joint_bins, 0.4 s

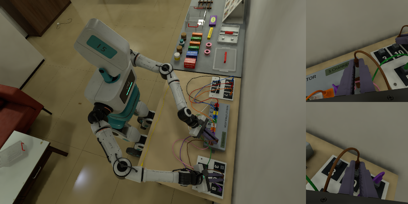R joints 85 46 -102 59 -70 25 -17, 752 -336 70, 72 27 -63, 34 -94 -1, 11. L joints 89 -12 -101 50 -129 50 65, 699 -150 121, 74 -22 -64, -29 -96 0, 11. Torso joints 313. Base. Camera 594 -500 1129, -28 45 -85, 95 28 -17

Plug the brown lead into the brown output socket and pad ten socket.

128 128 128 128 128 128 128 0 119 127 123 125 119 122 135 0 128 128 128 128
